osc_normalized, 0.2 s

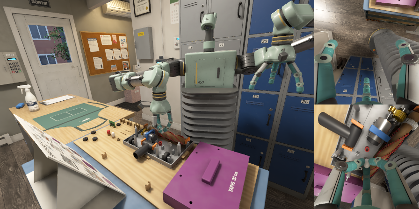R 424 -223 106, 0 0 -100, -91 42 0, 10, tips 0 -13 146, 12 7 146, -11 6 146. L 344 225 287, 0 0 -100, 21 -98 0, 142, tips 0 82 147, 71 -41 147, -71 -41 147. Base. Camera 1006 -72 445, -91 -25 -34, -24 97 -7

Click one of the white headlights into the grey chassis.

[0.003, 0.094, -0.140, 0.000, 0.000, 0.000, 1.00, 0.000, 0.000, 0.000, 0.000, 0.000, 0.000, 0.000, 0.000, 0.000, 0.001, 0.004, -0.001, 0.000, 0.000, 0.000, -1.00, 0.000, 0.000, 0.000, 0.000, 0.000, 0.000, 0.000, 0.000, 0.000, 0.000, 0.000, 0.000]
